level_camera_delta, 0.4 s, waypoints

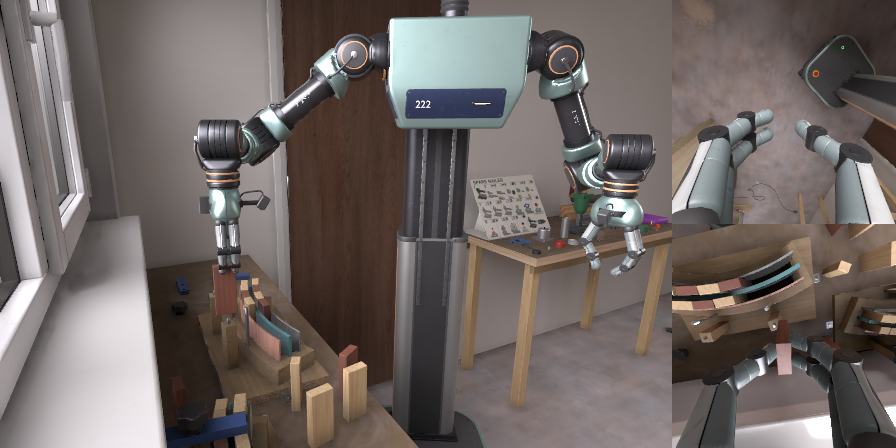R -208 271 759, -1 100 -3, 31 -2 -95, 11, tips 0 -15 145, 12 14 146, -12 14 146. L 565 303 825, 0 100 0, -61 -1 80, 23, tips 0 21 145, 12 -19 146, -12 -19 146. Base. Camera 1320, 0 25 97, 100 1 0

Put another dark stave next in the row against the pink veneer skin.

R518496541499586499489t500515493i500488495m500488495 L500500500500500500501t500501500i500500500m500500500 B500500500
